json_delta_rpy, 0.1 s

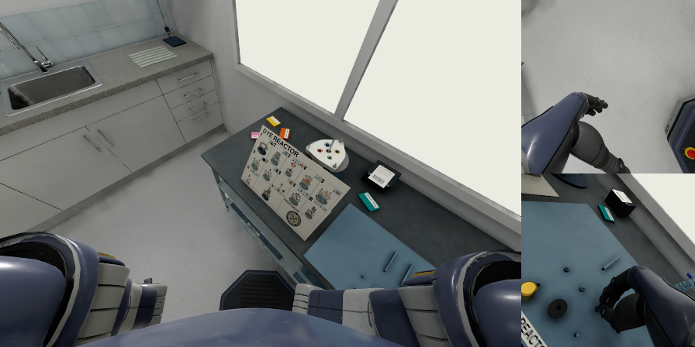R 107 -441 844, 0 0 -100, 90 -43 0, 0, tips 15 40 123, 23 55 124, 6 54 123, -10 41 58, -22 41 53. L 29 467 594, -38 -44 -81, -38 -72 57, 96, tips 15 12 123, 21 -106 124, 4 -106 125, -13 -107 122, -28 -104 102. Base. Camera 102 3 1571, 57 2 -82, 4 -100 0

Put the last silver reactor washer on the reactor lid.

{"right": {"position": {"x": 4.1, "y": 1.4, "z": 1.0}, "thumb": {"thumb_x": -0.1, "thumb_y": -2.3, "thumb_z": 1.0}, "ring": {"ring_x": 0.0, "ring_y": 0.8, "ring_z": -1.0}}}
